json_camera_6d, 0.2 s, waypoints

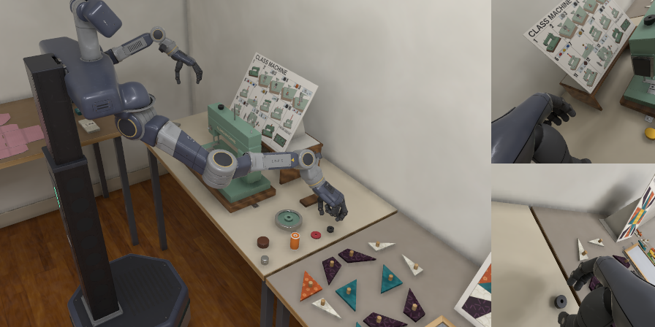R 295 177 1586, -1 83 56, 91 23 -33, 41, tips 15 19 124, 24 75 125, 6 75 126, -10 40 66, -21 39 60. L -255 -369 2030, 3 89 46, -100 4 -2, 69, tips 15 -5 124, 21 -89 126, 4 -89 126, -13 -89 122, -27 -89 109. Base. Camera 1879, 1 -83 -56
{"right": {"position": [0.295, 0.177, 1.586], "rotation": [0.405, -0.508, 0.760, 0.914, 0.232, -0.332], "gripper": 0.041, "thumb": [0.015, 0.019, 0.124], "index": [0.024, 0.075, 0.125], "middle": [0.006, 0.075, 0.126], "ring": [-0.010, 0.040, 0.066], "little": [-0.021, 0.039, 0.060]}, "left": {"position": [-0.255, -0.369, 2.030], "rotation": [0.040, 0.464, -0.885, -0.999, 0.041, -0.023], "gripper": 0.069, "thumb": [0.015, -0.005, 0.124], "index": [0.021, -0.089, 0.126], "middle": [0.004, -0.089, 0.126], "ring": [-0.013, -0.089, 0.122], "little": [-0.027, -0.089, 0.109]}, "base": [0.000, 0.000, 0.000]}

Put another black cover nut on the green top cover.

{"right": {"position": [0.300, 0.188, 1.580], "rotation": [0.452, -0.495, 0.742, 0.892, 0.259, -0.371], "gripper": 0.041, "thumb": [0.015, 0.019, 0.124], "index": [0.024, 0.075, 0.125], "middle": [0.006, 0.075, 0.126], "ring": [-0.010, 0.040, 0.066], "little": [-0.021, 0.039, 0.060]}, "left": {"position": [-0.256, -0.369, 2.030], "rotation": [0.040, 0.463, -0.885, -0.999, 0.040, -0.024], "gripper": 0.069, "thumb": [0.015, -0.005, 0.124], "index": [0.021, -0.089, 0.126], "middle": [0.004, -0.089, 0.126], "ring": [-0.013, -0.089, 0.122], "little": [-0.027, -0.088, 0.109]}, "base": [0.000, 0.000, 0.000]}
